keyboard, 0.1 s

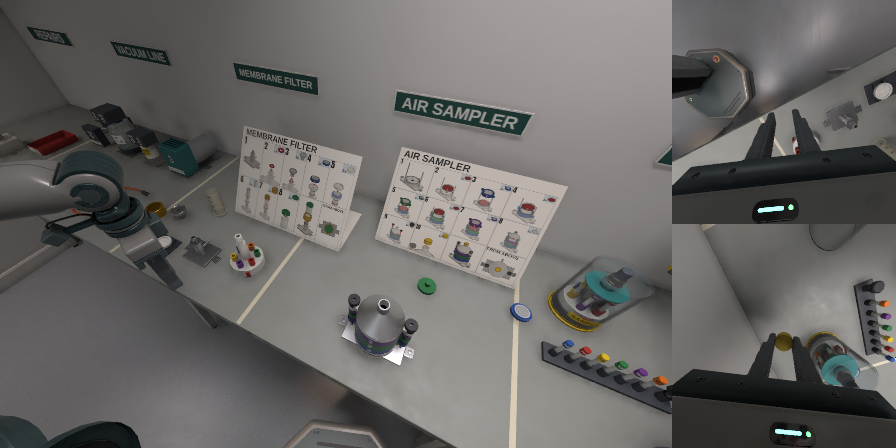R 790 510 342, 0 100 1, -83 1 -55, 31. L -358 498 311, 0 100 0, -69 0 72, 31. Base. Camera 676, 0 73 69, 100 0 0

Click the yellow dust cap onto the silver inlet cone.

R> a17 r15 s2 x12
